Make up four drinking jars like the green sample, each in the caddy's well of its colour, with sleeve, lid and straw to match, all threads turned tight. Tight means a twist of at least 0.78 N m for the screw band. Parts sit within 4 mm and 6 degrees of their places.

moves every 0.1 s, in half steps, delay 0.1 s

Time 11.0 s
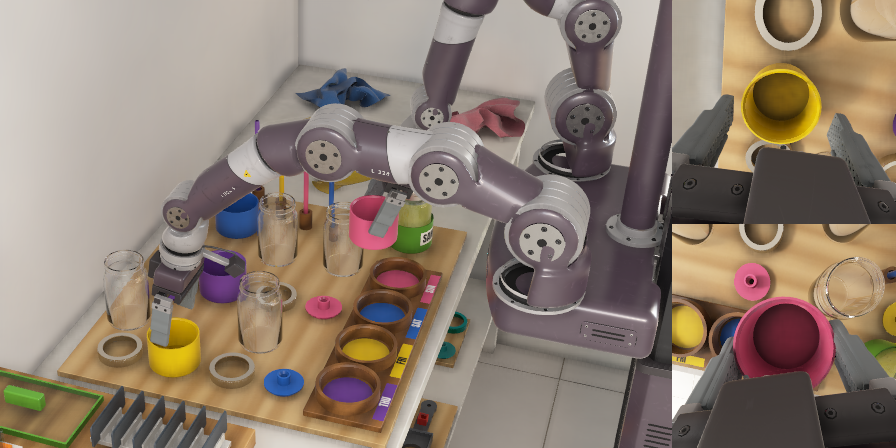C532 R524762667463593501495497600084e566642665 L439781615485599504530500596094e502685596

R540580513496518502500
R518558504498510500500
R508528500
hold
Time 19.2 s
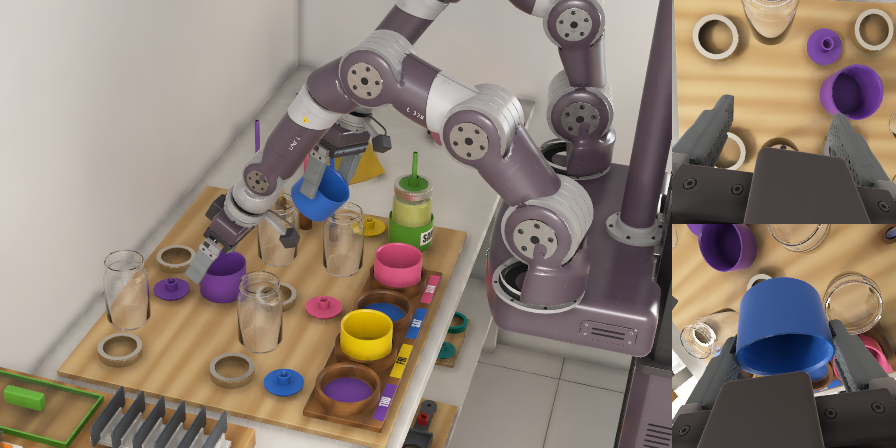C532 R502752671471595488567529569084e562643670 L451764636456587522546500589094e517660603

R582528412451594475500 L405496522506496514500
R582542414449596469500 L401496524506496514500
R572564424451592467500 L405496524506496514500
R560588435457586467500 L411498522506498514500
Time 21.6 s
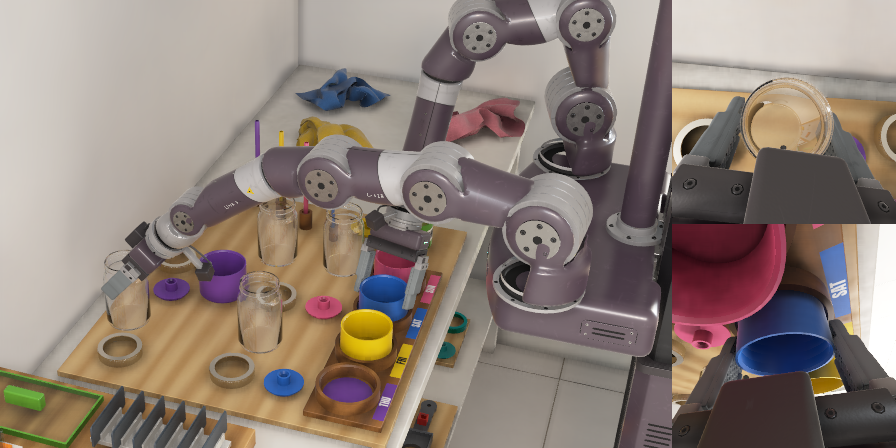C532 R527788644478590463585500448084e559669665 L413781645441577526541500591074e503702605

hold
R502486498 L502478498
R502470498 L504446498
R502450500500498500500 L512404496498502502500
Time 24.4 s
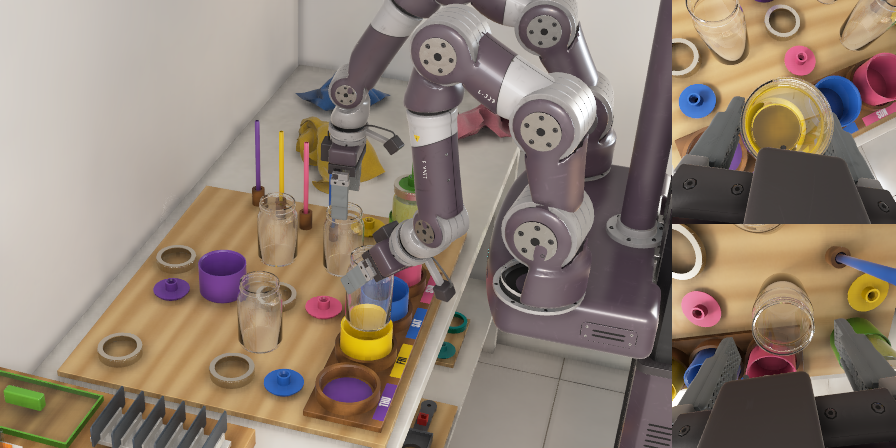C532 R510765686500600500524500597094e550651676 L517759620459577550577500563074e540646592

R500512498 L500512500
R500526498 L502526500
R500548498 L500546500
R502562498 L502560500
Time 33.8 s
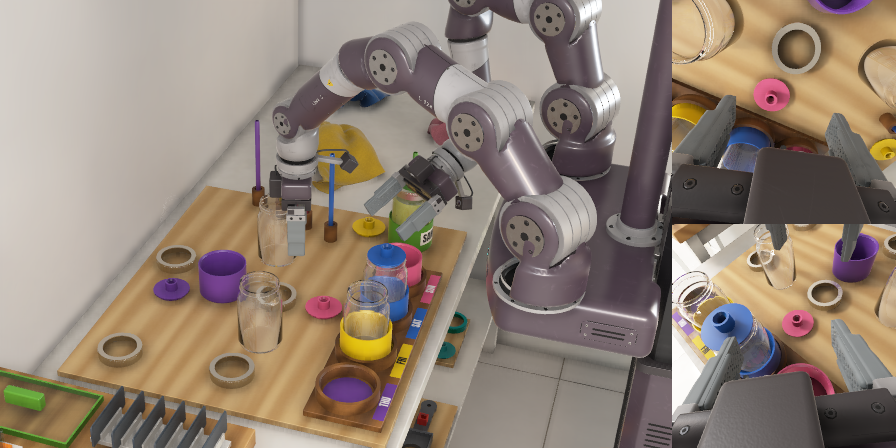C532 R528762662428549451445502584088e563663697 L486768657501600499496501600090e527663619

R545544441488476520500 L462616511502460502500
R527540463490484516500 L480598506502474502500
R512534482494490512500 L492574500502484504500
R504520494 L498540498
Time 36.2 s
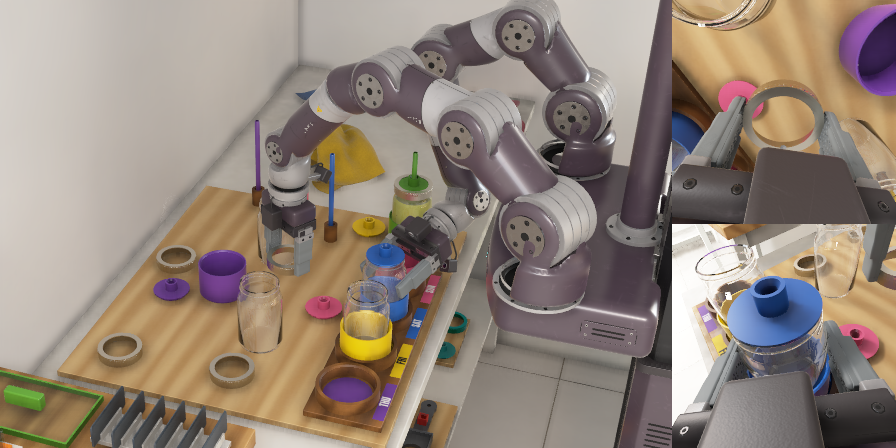C532 R525778643431534436432500573075e548692688 L486776657499600501432499574072e523673622

L595422468500408498500
L605434466498410498500
L609440465498412496500
L609450465500416496500
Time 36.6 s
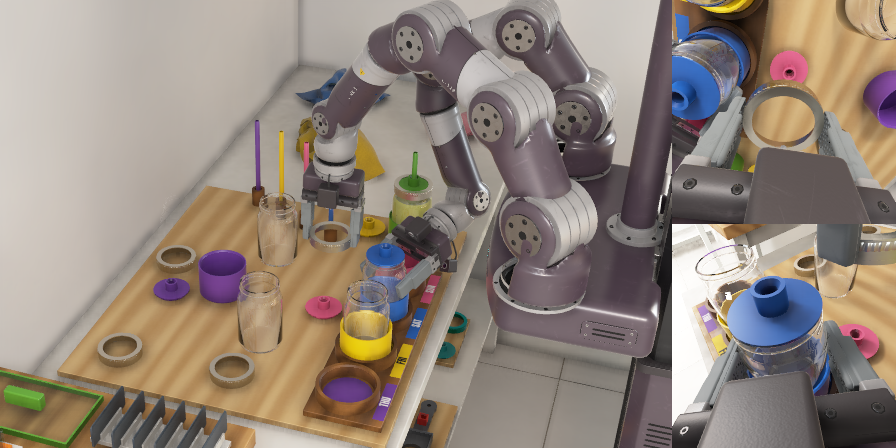C532 R525778643431534436432500573075e548692688 L506761650498600501402498517072e536653616

L603464466500424496500
L583488472498442496500
L554510481498462498500
R500500498 L526514491500482498500
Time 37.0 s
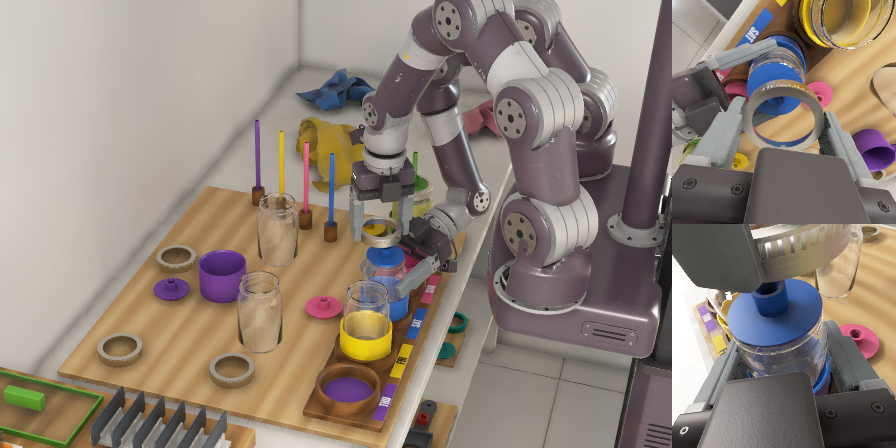C532 R525778643431534436432500573075e548692688 L524755644499600500405499470072e549642610

hold
R502500498500500500500 L504500498500498500500
L502498498
L502498498500500500500
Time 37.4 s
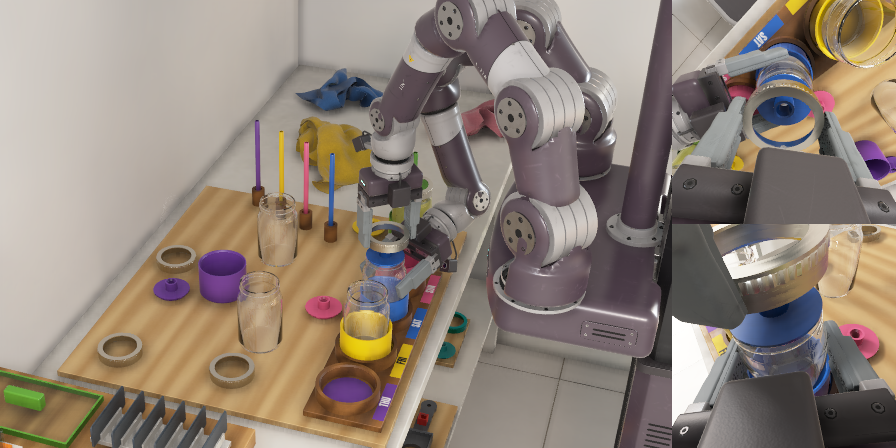C532 R525778643431534436432500573075e548692688 L526757644500600500406500465072e550642610

hold
hold
L500510500
L500524500
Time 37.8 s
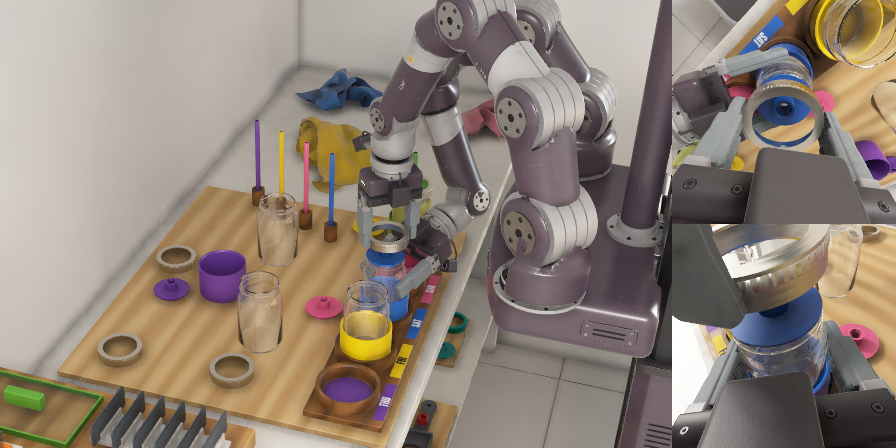C532 R525778643431534436432500573075e548692688 L526757644500600500406500465072e550642610

L500536500
L500540498
L500532498
L502520498500504500500
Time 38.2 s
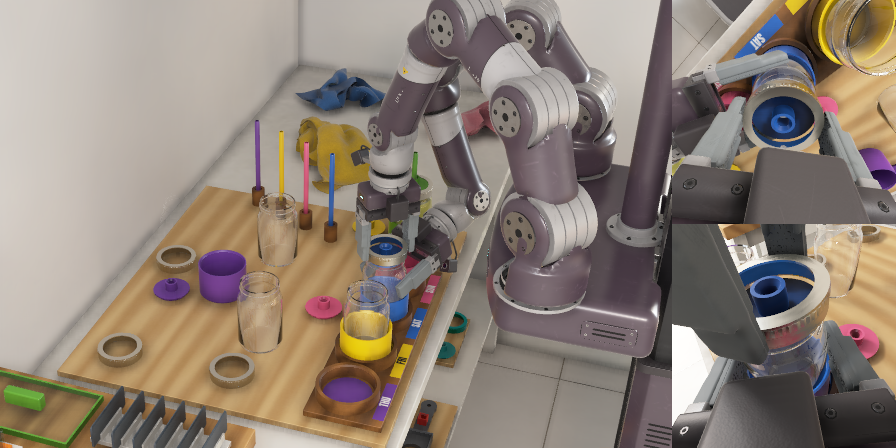C532 R525778643431534436432500573075e548692688 L526765644500600500406500465072e547647614

L502508498500526500500
L502502498500554500500
L502502498500584500500
L502502498500604500500
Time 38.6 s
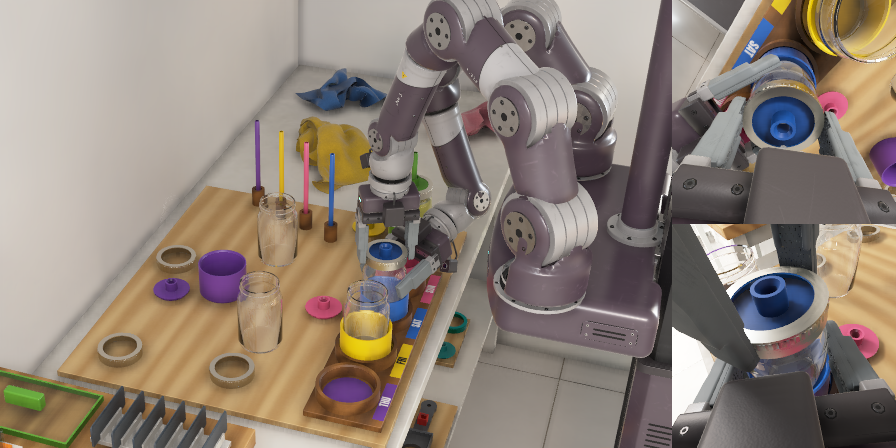C532 R525778643431534436432500574075e548692688 L526766644500600500400500490072e546648615

L502502498500614500500
L502502498500616502500
L502502498500616502500
L502502498500616502500
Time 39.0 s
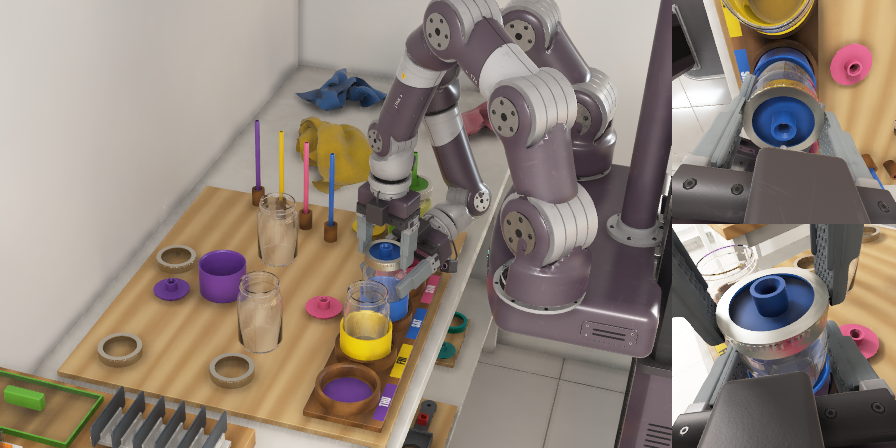C532 R525778643431534436432500574075e548692688 L526766644500600500424500565072e546648615

R500500498 L500502498500616502500
L500502498500614502500
L502502498500614502500
L502502498500616502500
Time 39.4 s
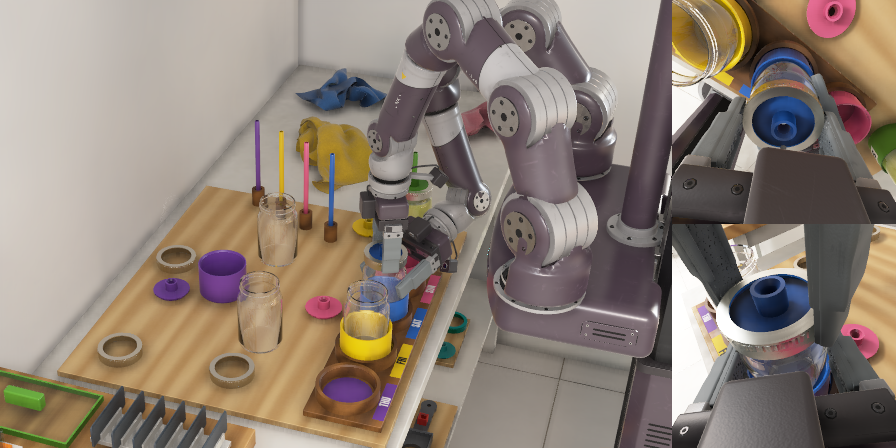C532 R525778643431534436432500573075e548692688 L526766644500600500496500600072e546648615

L502502498500616502500
L502502498500616500500
L502502498500616500500
L502502498500616500500
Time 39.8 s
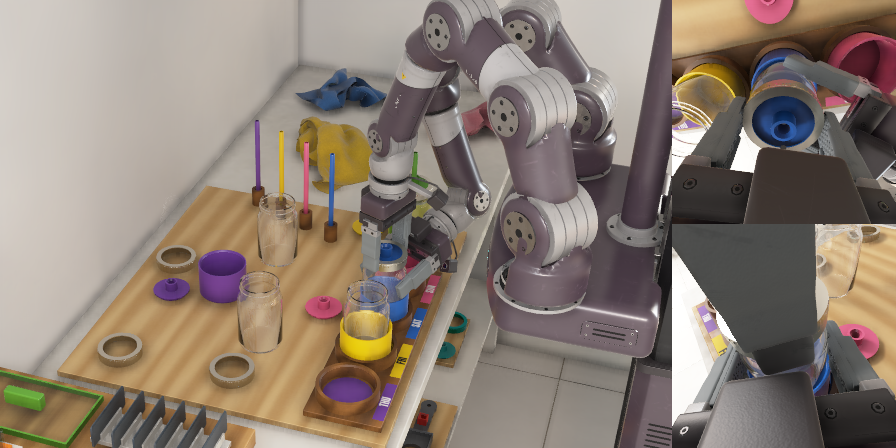C532 R525778643431534436432500573075e548692688 L526767644500600500571500571072e546649615

L502502498500614502500
L502502498500616502500
L502502498500616502500
L500502498500616502500
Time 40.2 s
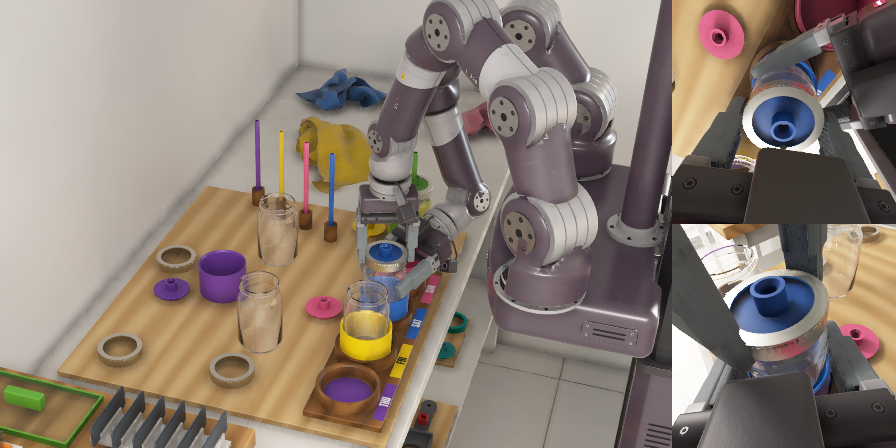C532 R525778643431534436432500573075e548692688 L526767644500600500600500496072e546649615

L500502498500616502500
L500502498502614502500
L500502498502616502500
L500502498502616502500
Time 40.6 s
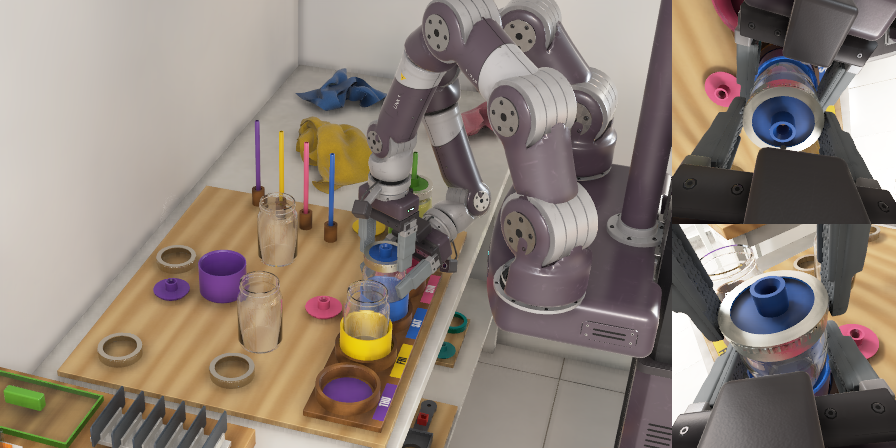C532 R525778643431534436432500573075e548692688 L526767644501600500565499424072e546649616

L500502498502616502500
L500502498502614502500
L502502498502612502500
L502502498502604502500
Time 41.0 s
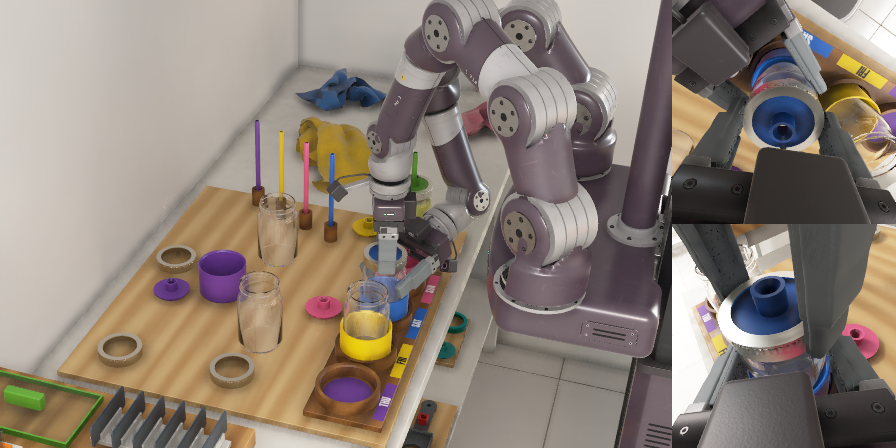C532 R525778643431534436432500573075e548692688 L526767644501600499489499401072e546649616

L500502498502590502500
L500502500502570502514
L502502500502540500500
L502502498502516500500
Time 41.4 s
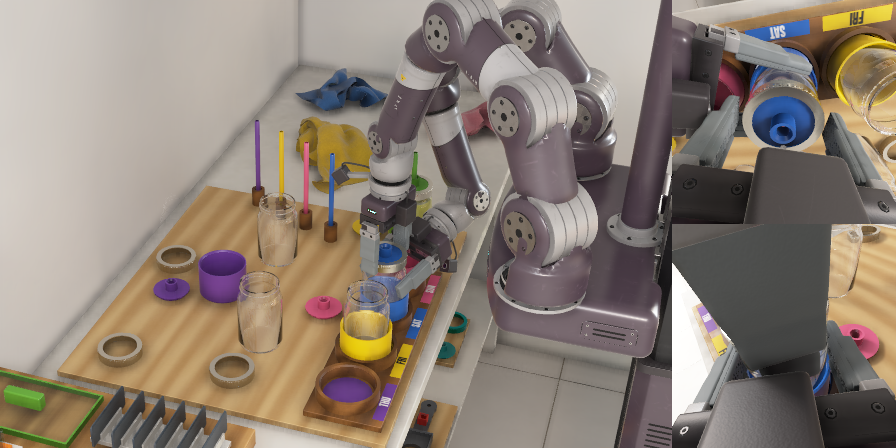C532 R525778643431534436432500573075e548692688 L526767644500600500436500423086e546649616

hold
hold
hold
L500498500500474500500
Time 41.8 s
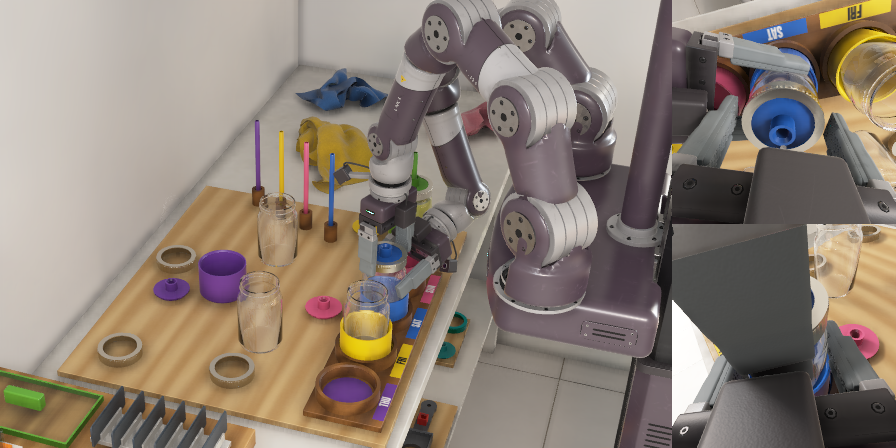C532 R525778643431534436432500573075e548692688 L526768644500600500434500425086e546649616

L500498500500446500500
L500498500500418500500
L502498500500402500500
L502498498500394498500
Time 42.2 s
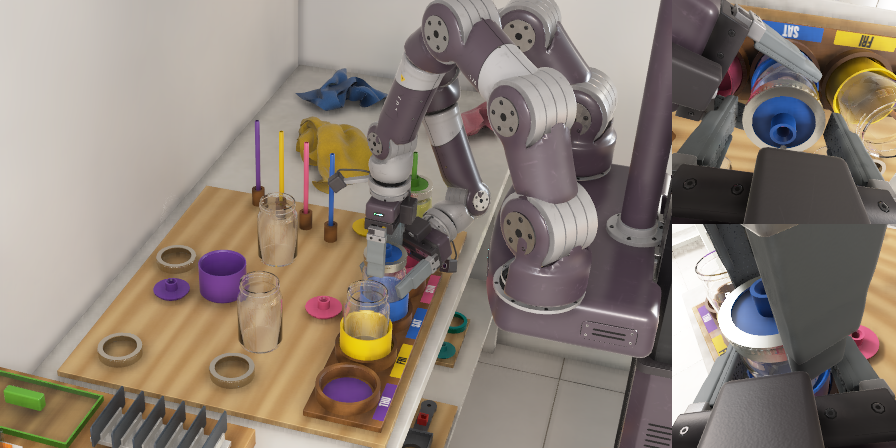C532 R525778643431534436432500573075e548692688 L526768644500600500472500404086e546649616

L502498498500392498500
L500498498500392500500
L502498498500392500500
L502498498500392500500
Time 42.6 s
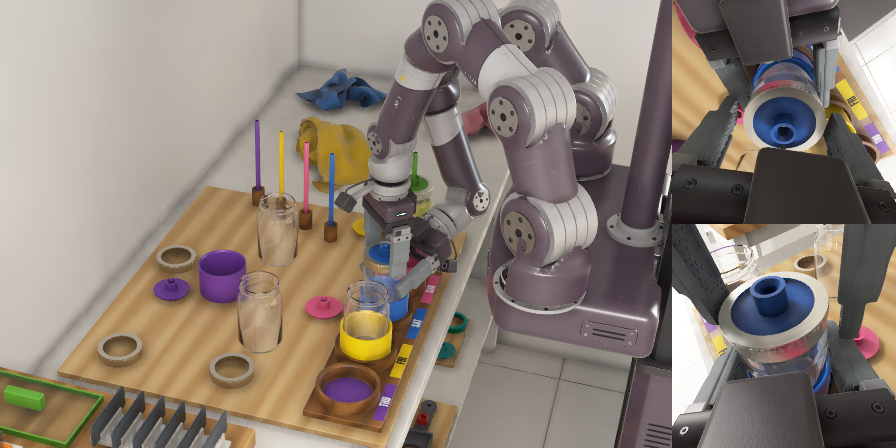C532 R525778643431534436432500573075e548692688 L526767644500600500548500412086e546649616

L502498498500392500500
L500498498500392498500
L502498498502392498500
L502498498502392500500
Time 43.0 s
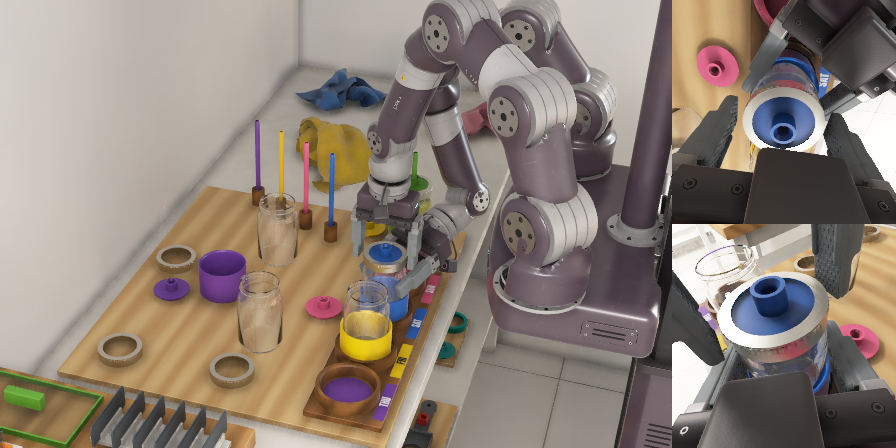C532 R525778643431534436432500573075e548692688 L526767644500600500596500472086e546649616

L502498498500392500500
L500498498500396498500
L500498500500402498500
L502498498500418500500
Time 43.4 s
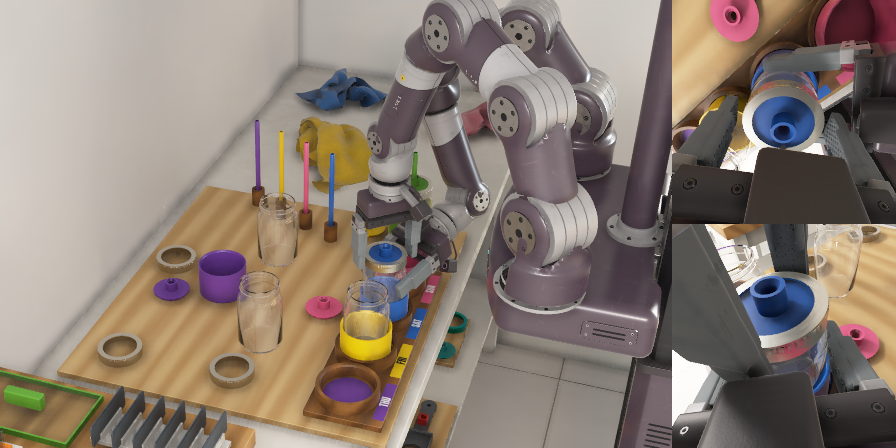C532 R525778643431534436432500573075e548692688 L526767644500600500588500547086e546649615

L502498498500436500474
L502498498500464500500
L502500498500486500500
hold
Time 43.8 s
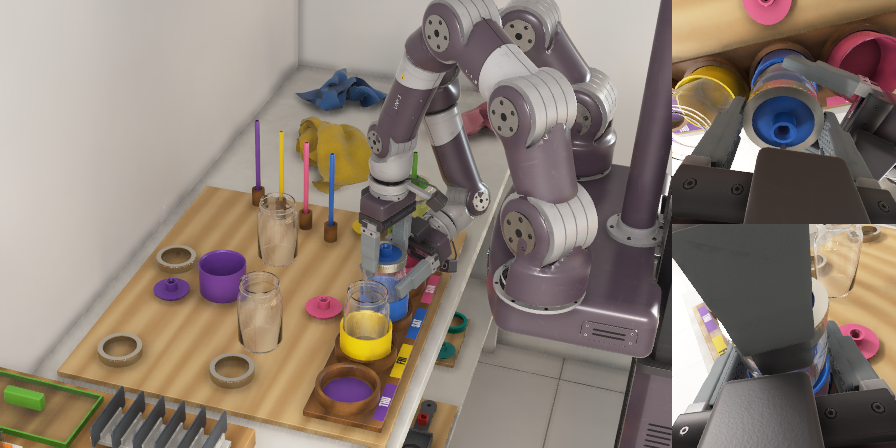C532 R525778643431534436432500573075e548692688 L526767644500600500564500577072e546649616

L502500498500504500500
L502500498500528500500
L502500498500556500500
L502500498500584500500
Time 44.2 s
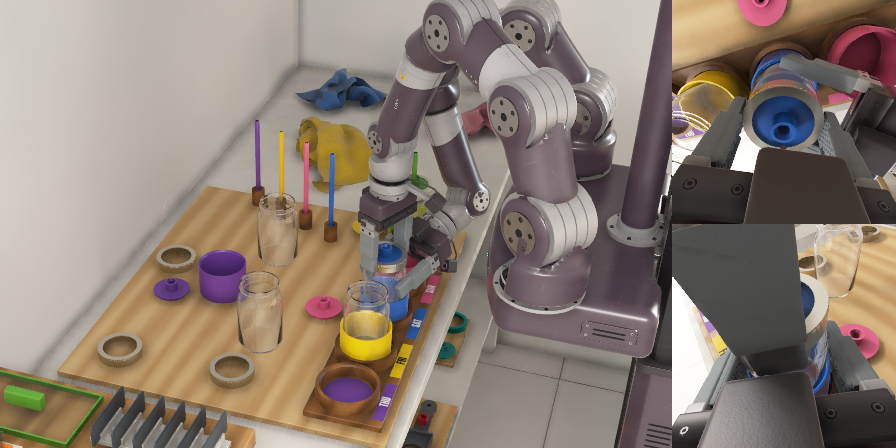C532 R525778643431534436432500573075e548692688 L526767644500600500573500568072e546649616

L502500500500602500500
L502500500500610502500
L502500498500612502500
L500500498500614502500
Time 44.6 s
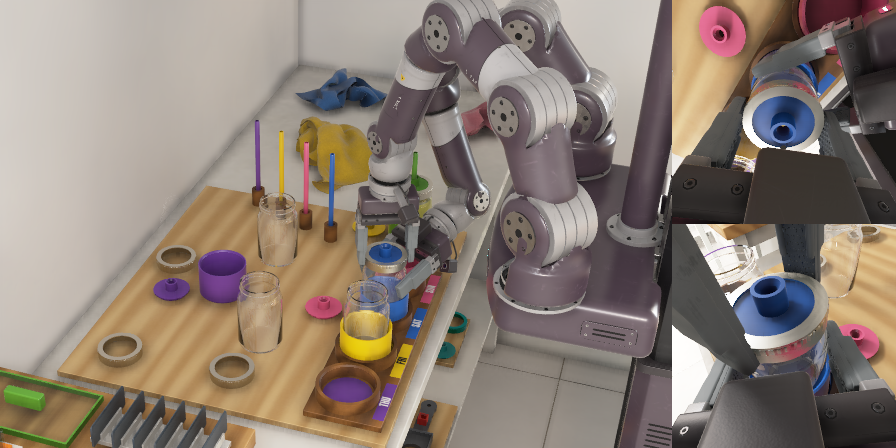C532 R525778643431534436432500573075e548692688 L526767644500600500600500502072e546649616

L500500498500614502500
L500500498500612502500
L500500500502614502500
L500500500502614502500
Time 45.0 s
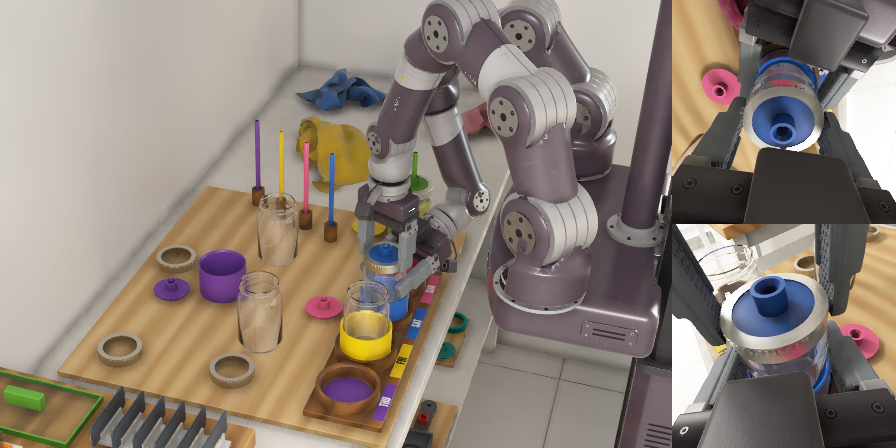C532 R525778643431534436432500573075e548692688 L526767644501600500569499428072e546649616

L500500500502612502500
R502500498 L500500500502602502500
L500500500502590502500
L500500500502574502500
